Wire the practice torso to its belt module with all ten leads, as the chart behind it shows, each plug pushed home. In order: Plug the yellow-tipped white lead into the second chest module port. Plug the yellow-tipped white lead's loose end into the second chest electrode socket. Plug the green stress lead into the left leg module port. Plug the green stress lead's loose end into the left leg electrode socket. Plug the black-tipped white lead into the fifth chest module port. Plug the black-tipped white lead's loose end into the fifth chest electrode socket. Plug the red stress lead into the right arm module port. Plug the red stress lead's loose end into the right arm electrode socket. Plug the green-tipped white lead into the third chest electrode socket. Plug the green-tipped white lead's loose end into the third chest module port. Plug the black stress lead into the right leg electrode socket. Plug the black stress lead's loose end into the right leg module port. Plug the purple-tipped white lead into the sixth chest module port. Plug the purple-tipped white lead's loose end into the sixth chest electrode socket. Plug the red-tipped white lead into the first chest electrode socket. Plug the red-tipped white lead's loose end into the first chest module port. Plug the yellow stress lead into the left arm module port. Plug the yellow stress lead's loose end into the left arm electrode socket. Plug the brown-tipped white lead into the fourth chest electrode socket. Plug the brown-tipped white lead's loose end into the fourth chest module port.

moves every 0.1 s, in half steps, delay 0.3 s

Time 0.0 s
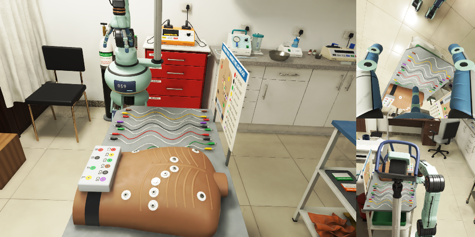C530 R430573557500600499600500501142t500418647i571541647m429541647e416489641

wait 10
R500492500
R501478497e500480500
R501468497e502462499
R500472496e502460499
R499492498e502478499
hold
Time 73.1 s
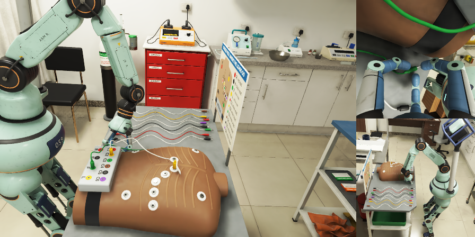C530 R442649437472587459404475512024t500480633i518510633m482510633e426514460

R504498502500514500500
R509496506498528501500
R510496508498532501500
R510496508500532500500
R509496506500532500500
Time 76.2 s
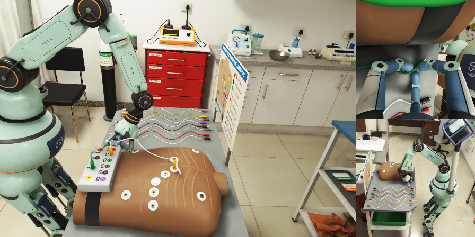C530 R444653441460587471415476546013t500486633i513507633m488507633e431520457

R500508500t500504500i500501501m502499500
Rt500501499i498499499m502498498
Rt500503497i494497497m505496496
hold
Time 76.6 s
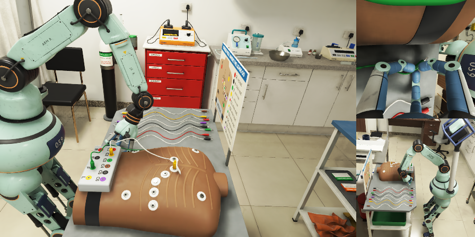C530 R444653441459587471415475546008t500490633i514508632m491506633e431521457

Rt500503498
hold
R499498498i496498499
R501490497
R502482499
R500478500499500498500t500504498i498499500m505495496
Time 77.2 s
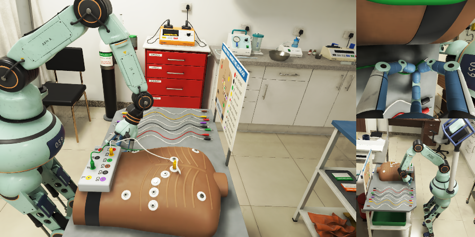C530 R444653441459587472415475546006t500490632i511506630m492506633e431521457

R500476500t500505497i497498499m506495495
R500476500m507495495
R500482500t500506496i496498498m508494494
R500488500
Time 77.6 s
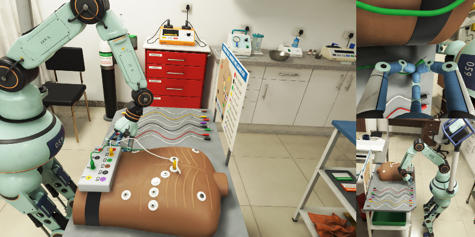C530 R444649441460587471415476546003t500491632i509505630m492506633e429518457

hold
R500498500
hold
hold
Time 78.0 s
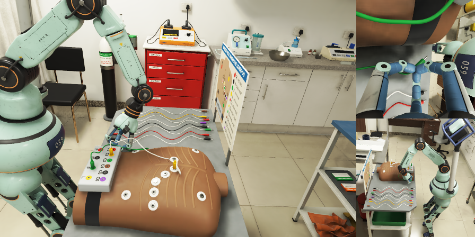C530 R444646441460587471415476546001t500491632i507504629m493506633e427515457

hold
R501480497
R501458494499502498500
R502442485496514493500
R504432476493528488500
R506432468491536482500
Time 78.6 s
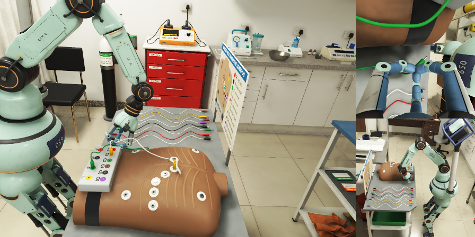C530 R444643440460587471415476546001t500491632i507504629m493506633e426514457

R508434460489542479500i497498499
R509442457489544479500t500506496i497498498m508493493
R509448457489544479500t500507495i496498497m509492492
R509454457488544477500t500508495i495497497m510492492
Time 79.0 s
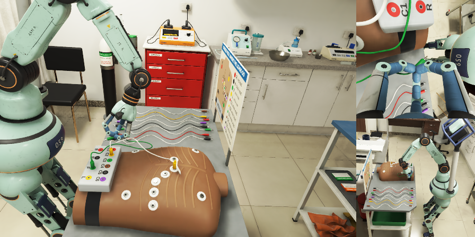C530 R445628435464590475425489565001t500491632i507504629m493506633e416504454

R509458457488544477500i494497496m510491491
R509464454488544477500
R511466453488542477500t500509495m511491491
R509470454489542479500
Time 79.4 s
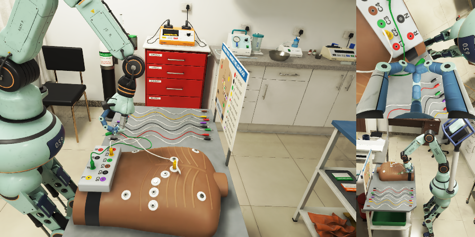C530 R447617425472594478451506587001t500492632i507504629m494507633e406497449

R509474454489544479500
R509476454488544477500
R509478454488542477500t500509494i493496495m511490490
R510480452488544477500
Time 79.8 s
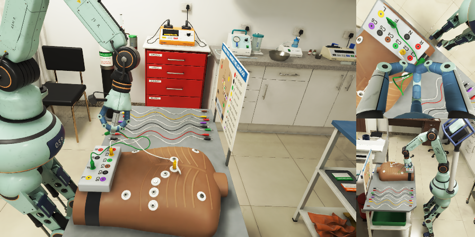C530 R450610415481596479484519597000t500493633i507504630m494507633e399493446

R512480450488544477500
R510484452487542480500
R512486450487542480500
R512490448488544477500t500508494i494497496m510491491
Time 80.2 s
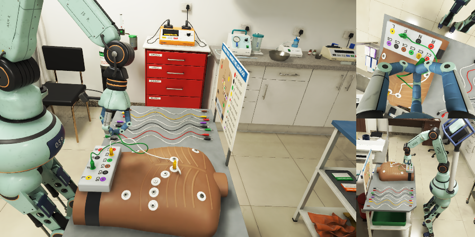C530 R452605404491596475521526594000t500493633i507504630m494507634e394491445

R513492445488544477500t500507495i495497497m509491492
R513494445488542477500
R514498442488542477500i496498497
R516502438488544477500i495497497
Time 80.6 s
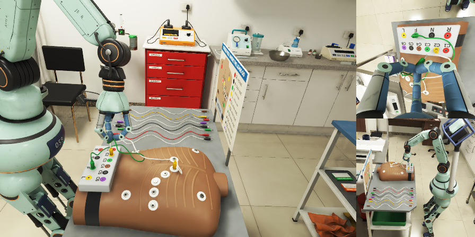C530 R455602393498595469555527579000t500493633i507504630m494507634e393491443

R517506436488544477500
R519514432488544477500t500508494i494497496m510491491
R521524428488542477500t500509494i493496495m511490490
R523538434489534483500t500509493
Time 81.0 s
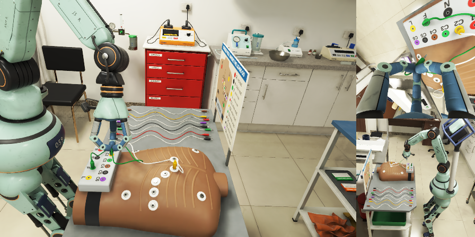C530 R458602379502592461581521554000t500493633i507504630m494507634e395493439

R522550449492524486500
R520552471495512491500
R515548491
R509542504t500508494i494497496m510491491
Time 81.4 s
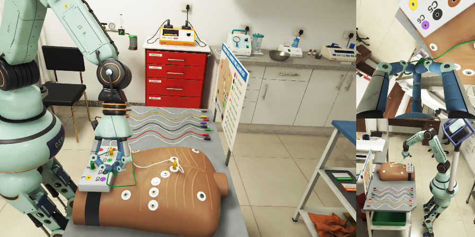C530 R463609365503589454596511527000t500493633i507504630m494507634e402498432

R507530507t500507495i495498497m508492492
R504516507
R502504503500500500500
hold
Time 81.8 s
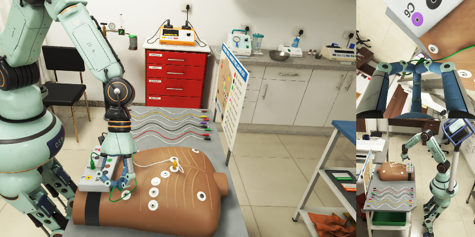C530 R466618363504588453597509524000t500493633i507504630m494507634e409504427

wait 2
R498502501
R498504504501502497500
R499506506501502494500
R499506506501502494500
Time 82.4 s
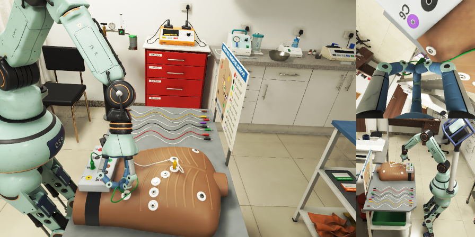C530 R466620363504588453597509524000t500493633i507504630m494507634e410505427

R499504506502502496500
R500506507504502495500
R500506504
R502506499
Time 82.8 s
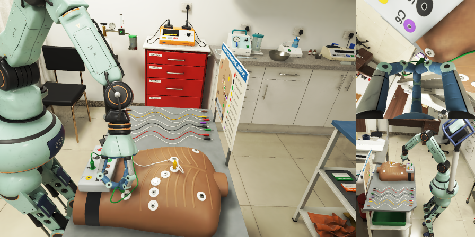C530 R466621364506588453597505523000t500493633i507504630m494507634e410505427

R502504496
R504504495
R504506495
R502506496
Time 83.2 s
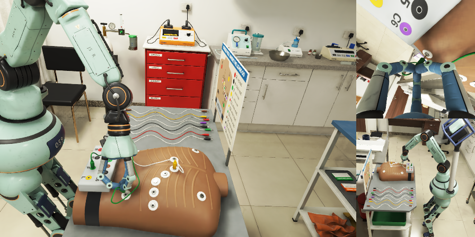C530 R466622365507589455597503522000t500493633i507504630m494507634e410505427

R502504496
R503502498
R502502499
R503504501
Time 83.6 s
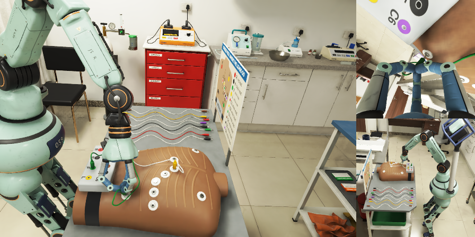C530 R467623364507589455597503522000t500493633i507504630m494507634e411506426

R501504502
R500504504i495497497m509491492
R499504506t500508494i494497496m510491491
R499504506t500509494i493496495m511490490
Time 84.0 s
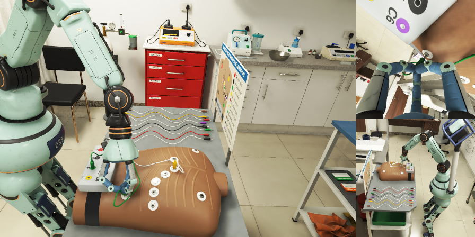C530 R467624364507589455597503522000t500492633i507504630m494507634e411507426

R500504504t500509493m512490489
R500504504
hold
hold
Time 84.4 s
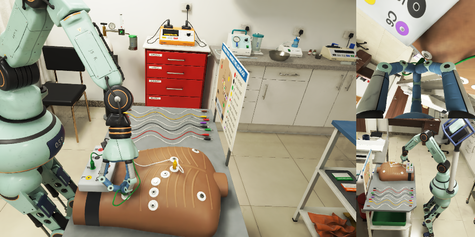C530 R467624364507589455597503522000t500492633i507504630m494507634e411506426

hold
R501506502
R502510503
R502512503
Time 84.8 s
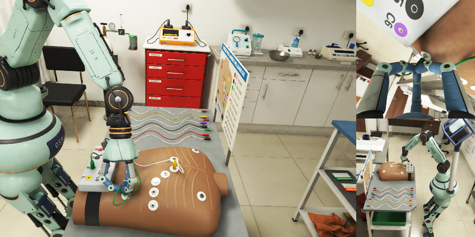C530 R467624365507589455597503522000t500493633i507504630m494507634e412506427

R503514505500500500500
R503516505
R503518505
R502512503
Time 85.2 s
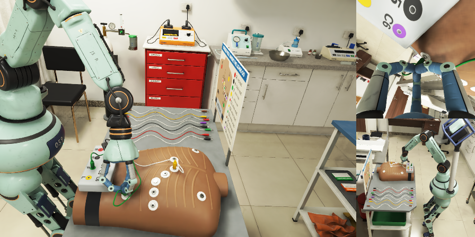C530 R467625365507589454598503522000t500492633i507503630m494507634e412507426

R502512503
hold
hold
hold
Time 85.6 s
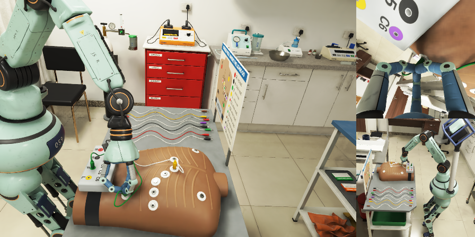C530 R467626365508589454598503522000t500492633i507503630m494506634e413507426

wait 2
R503506501500500500500t500508495i494497496m510492491
R502500499t500500497i501501499m501496495
Rt500491499i508505502m492502498
R502496499t500488500i511507503m488504499
R499480503t500488501m488505501
R501464509t500495501i506504502m493503501
R511454526502504496500m498501501
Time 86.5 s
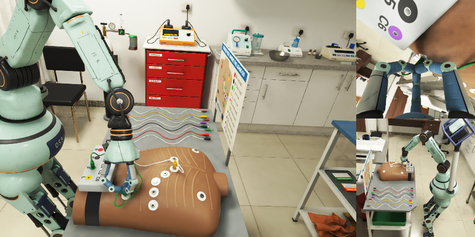C530 R468626366508589454598503522003t500489631i508504629m493506631e413507426

R523454545506508494500
R536464562511514491500
R546478578514520489500
R552488583516522488500
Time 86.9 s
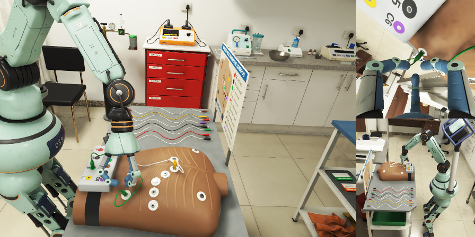C530 R469619368508589455598501521025t500479633i518510633m482510632e410504429

R554494587518524484500
R554500587520528483500
R551506586522530482500
R553508585523530481500
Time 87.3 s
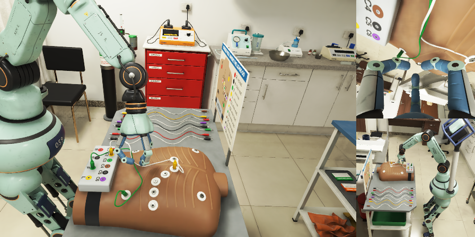C530 R478613384510592462599492507025t500479633i518510633m482510633e410502436

R553510585523530481500
R553512585524532478500
R553516585524532478500
R554516584525532480500
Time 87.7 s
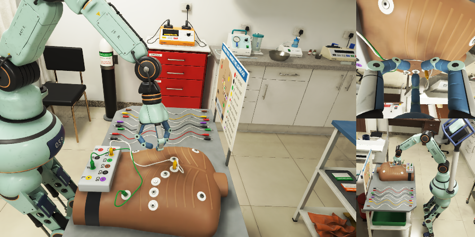C530 R490614404515595474596480483025t500479633i518510633m482510633e413503441

R555520586525534480500
R554522584524532478500
R552524583522530479500
R552528583522530479500
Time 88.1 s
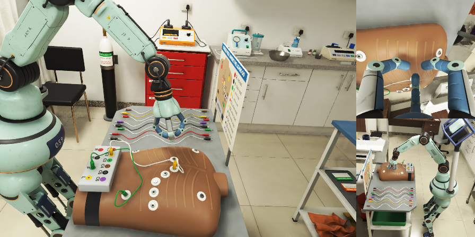C530 R502617423525596486585471456025t500479633i518510633m482510633e417506445

R552530581521528480500
R552534581520526483500
R552538581518524484500
R552542576515522486500
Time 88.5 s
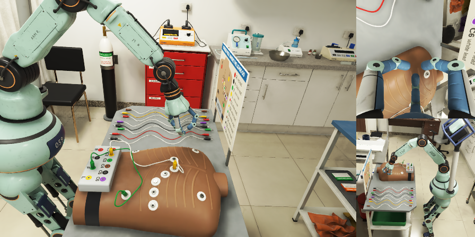C530 R514622442537593494567469432025t500479633i518510633m482510633e422510451

R549546571513518487500
R545550561508512490500
R538548550503506493500
R529548536502502496500
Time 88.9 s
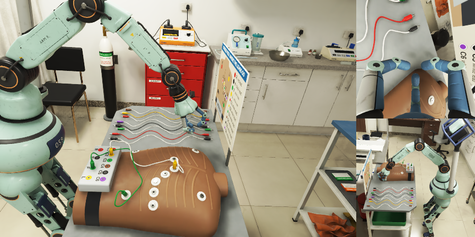C530 R525630460546589499550473417025t500479633i518510633m482510633e430519458

R522544524
R516536511
R509528504
R506516501
